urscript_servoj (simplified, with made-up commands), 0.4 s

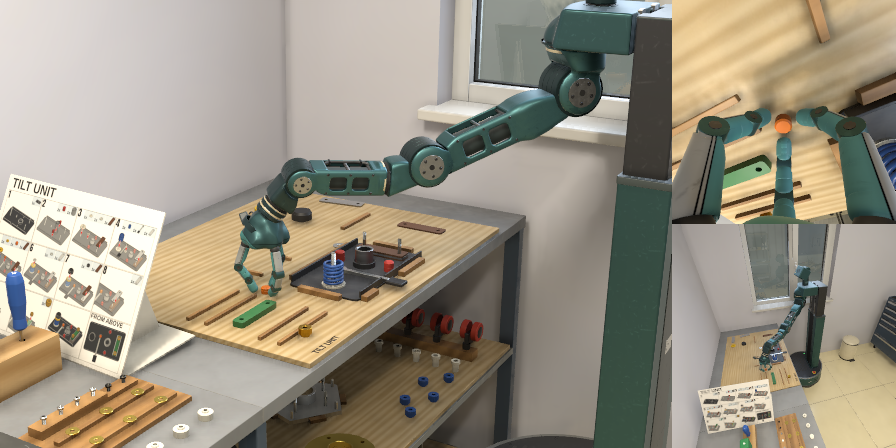R joints -46 60 34 -10 -56 -165, 544 450 810, 0 -1 -100, -84 -55 0, 33, tips 0 -25 153, 21 12 152, -22 13 153. Torso joints 559. Base. Camera -613 2077 1629, 49 -81 -33, -85 -52 0
servoj([-0.7959, 1.0550, 0.5922, -0.1755, -0.9701, -2.8760])
rq_move(197)
set_thumb([0.000, -0.025, 0.153])
set_index([0.021, 0.012, 0.152])
set_middle([-0.022, 0.013, 0.153])
set_torso([0.559])
set_base([0.000, 0.000, 0.0000])

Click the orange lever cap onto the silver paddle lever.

servoj([-0.7959, 1.0544, 0.5842, -0.1771, -0.9597, -2.8734])
rq_move(215)
set_thumb([0.000, -0.019, 0.153])
set_index([0.017, 0.010, 0.152])
set_middle([-0.018, 0.010, 0.153])
set_base([0.000, 0.000, -0.0003])
